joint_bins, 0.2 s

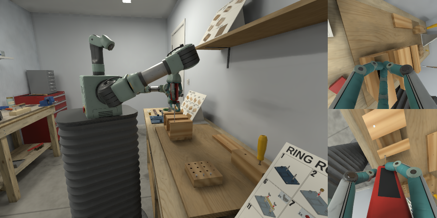R joints 120 32 -98 105 -99 114 -73, 431 -131 310, -5 -1 -100, 30 -95 0, 33, tips 0 -19 144, 29 -1 143, -18 19 146. L joints 80 32 -79 69 -83 77 -81, 619 75 160, 4 -72 -70, 4 -69 72, 0, tips 0 10 147, 5 -2 144, -8 -1 145. Torso joints 405. Base. Camera -116 -954 462, 49 84 -22, 86 -50 -1

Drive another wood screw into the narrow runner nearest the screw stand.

128 128 128 128 128 128 128 33 128 128 128 128 128 128 128 128 128 128 128 128 128 128 128 128 0 128 128 128 128 128 128 128 128 128 128 128 128 128
